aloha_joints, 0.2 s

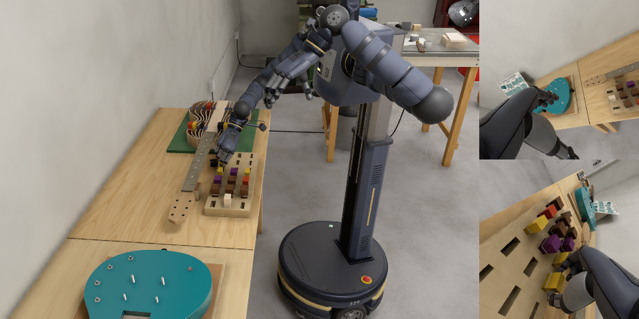R joints 38 24 -65 100 26 -55 -10, 520 1 57, 39 -14 -91, 35 94 0, 22, tips 15 21 125, 15 72 125, 6 44 74, -10 41 66, -21 39 60. L joints 97 88 -55 123 92 -94 34, 399 382 463, 0 0 -100, -100 0 0, 96, tips 15 12 123, 21 -106 124, 4 -106 125, -13 -107 122, -28 -104 102. Torso joints 792. Base. Camera 739 1315 877, -18 -84 -52, -97 23 -3
[1.691, 1.538, -0.968, 2.139, 1.601, -1.646, 0.595, 1.00, 0.015, 0.012, 0.123, 0.021, -0.106, 0.124, 0.004, -0.106, 0.125, -0.013, -0.107, 0.122, -0.028, -0.104, 0.102, 0.661, 0.422, -1.134, 1.746, 0.452, -0.965, -0.181, 0.23, 0.015, 0.021, 0.125, 0.015, 0.072, 0.125, 0.006, 0.044, 0.074, -0.010, 0.041, 0.066, -0.021, 0.039, 0.060, 0.792, 0.000, 0.000, 0.000]

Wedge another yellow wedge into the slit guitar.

[1.692, 1.538, -0.968, 2.139, 1.601, -1.646, 0.595, 1.00, 0.015, 0.012, 0.123, 0.021, -0.106, 0.124, 0.004, -0.106, 0.125, -0.013, -0.107, 0.122, -0.028, -0.104, 0.102, 0.660, 0.421, -1.135, 1.743, 0.450, -0.962, -0.183, 0.22, 0.015, 0.022, 0.125, 0.015, 0.071, 0.125, 0.006, 0.044, 0.074, -0.010, 0.041, 0.065, -0.021, 0.039, 0.059, 0.792, 0.000, 0.000, 0.000]
